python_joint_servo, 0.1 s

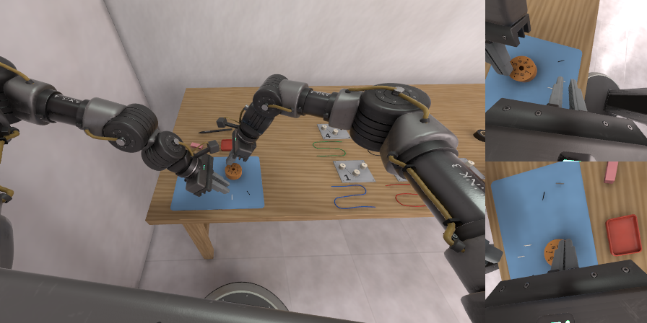R joints 88 -1 -98 70 -59 13 65, 549 106 849, -7 43 -90, 99 16 0, 1. L joints 100 41 -119 130 -29 -10 89, 424 99 875, 11 -60 -79, -99 -17 -1, 13. Torso joints 670. Camera 126 9 1361, 64 8 -77, 12 -99 0
right.servo_j([1.542, -0.025, -1.711, 1.215, -1.021, 0.224, 1.128])
right.gripper.move(0.001)
left.servo_j([1.743, 0.709, -2.080, 2.269, -0.510, -0.178, 1.551])
left.gripper.move(0.013)
torso.move(0.670)

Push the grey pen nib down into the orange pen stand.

right.servo_j([1.535, -0.026, -1.714, 1.209, -1.017, 0.222, 1.123])
right.gripper.move(0.000)
